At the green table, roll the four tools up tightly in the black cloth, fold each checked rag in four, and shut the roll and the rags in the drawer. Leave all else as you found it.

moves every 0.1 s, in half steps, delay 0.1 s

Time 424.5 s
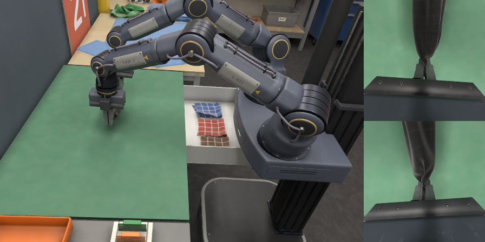C537 R448661502496600500400496501004e519561496 L448661450497600500600503500003e517567423

R539494515 L539494515
R540494517 L540492517
R540494517e516474503 L540492517
R542492517e516474503 L542494517
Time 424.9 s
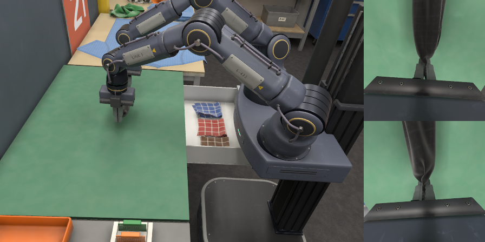C537 R456660505497600500400497501004e523555498 L456660454497600500600503500003e520560424

R540492517e516476505 L539494515
R537494515 L537496513
R525496510 L525496510
hold
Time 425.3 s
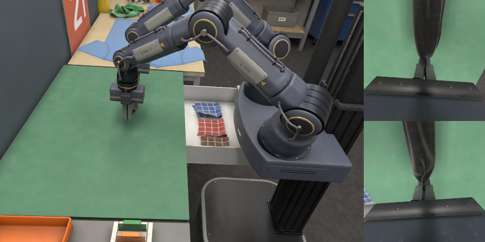C537 R464659509497600500400497501004e526550499 L464659457497600500600503500003e523556426

R502498500
L502498498
hold
hold
